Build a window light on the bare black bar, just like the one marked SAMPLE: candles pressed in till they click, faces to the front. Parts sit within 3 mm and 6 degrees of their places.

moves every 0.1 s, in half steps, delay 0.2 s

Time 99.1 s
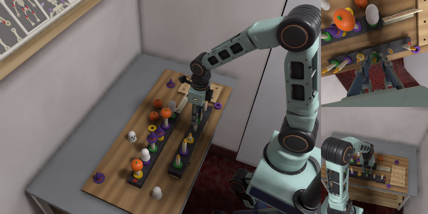C547 R536730444501600500542500591034e586599405

R500540500
R500526500501500502510
hold
hold
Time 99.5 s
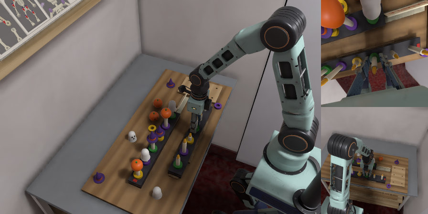C547 R536742444500600500542500591034e578603410

hold
R500500500
hold
hold
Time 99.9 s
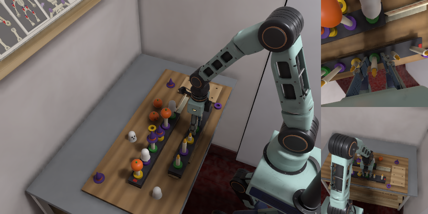C547 R536743444500600500542500591044e578603410

R500486500
R498468501
R496440501
R488418501
R474408502
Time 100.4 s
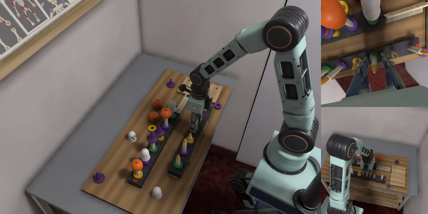C547 R536736444500600500542500591044e582600407

R456412506499502498505
R436428509499510498500
R420442511499516498500
R409458512499518498500
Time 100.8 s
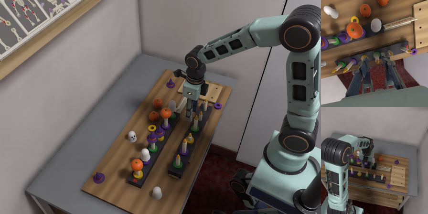C547 R527717446500600501545500589049e587598404

R401472513498520501500
R399488512498520501500
R401502513501518502500
R409528512501514502500
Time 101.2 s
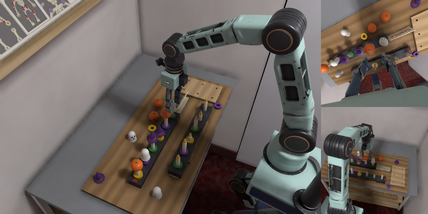C547 R506711448501600500557500582049e574603407

R422554510501510502500
R446580509501506502500
R471594505
R488600501500500503500
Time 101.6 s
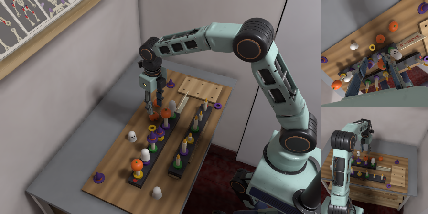C547 R491718451501600500563499577049e562611411

R496592501
R500572500
R500546500
R503520500
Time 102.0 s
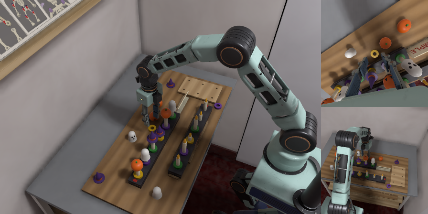C547 R488739451501600500564500577049e553619415

hold
hold
hold
hold
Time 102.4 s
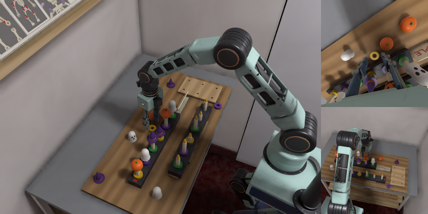C547 R488743451500600500564500577049e551621416

R500516500
R500530500
R502536499e483516498
R500530500e486514498
R500518500
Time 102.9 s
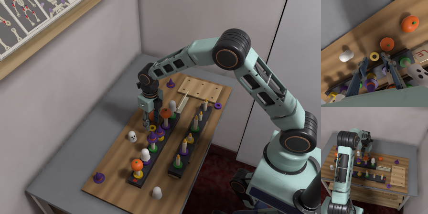C547 R488747451500600500564500577049e549623416

hold
hold
R500500500500500500478
R500500500
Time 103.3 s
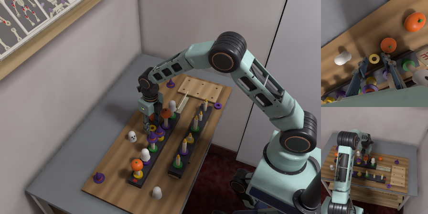C547 R489750451500600500564500577049e548625416

hold
hold
hold
hold
